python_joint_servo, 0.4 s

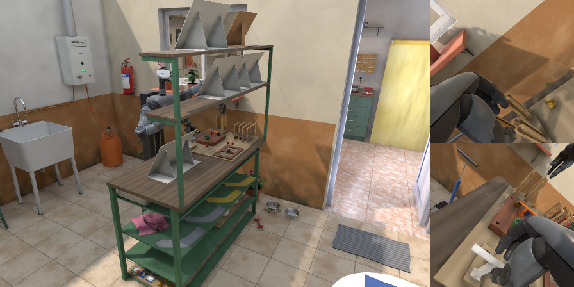R joints 29 58 -22 130 94 -82 -31, 433 -112 1040, 0 -1 -100, -5 100 -1, 22, tips 17 28 123, 25 66 124, 6 66 124, -13 40 66. L joints 96 94 -88 108 -103 108 -59, 472 380 1137, 0 0 -100, 5 -100 0, 32, tips 17 -23 124, 26 -71 125, 6 -71 125, -13 -40 67. Torso joints 709. Base. Camera 1816 -1953 1857, -49 80 -36, 85 52 0
right.servo_j([0.502, 1.010, -0.391, 2.272, 1.635, -1.423, -0.549])
right.gripper.move(0.022)
right.move_thumb(0.017, 0.028, 0.123)
right.move_index(0.025, 0.066, 0.124)
right.move_middle(0.006, 0.066, 0.124)
right.move_ring(-0.013, 0.040, 0.066)
left.servo_j([1.683, 1.643, -1.543, 1.887, -1.797, 1.890, -1.038])
left.gripper.move(0.032)
left.move_thumb(0.017, -0.023, 0.124)
left.move_index(0.026, -0.071, 0.125)
left.move_middle(0.006, -0.071, 0.125)
left.move_ring(-0.013, -0.040, 0.067)
torso.move(0.709)
base.move(0.000, 0.000, 0.000)

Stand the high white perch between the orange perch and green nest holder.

right.servo_j([0.478, 1.006, -0.412, 2.270, 1.606, -1.402, -0.567])
right.gripper.move(0.011)
right.move_thumb(0.017, 0.032, 0.123)
right.move_index(0.025, 0.060, 0.124)
right.move_middle(0.006, 0.058, 0.124)
left.move_thumb(0.017, -0.022, 0.123)
left.move_index(0.026, -0.071, 0.124)
left.move_middle(0.006, -0.072, 0.124)
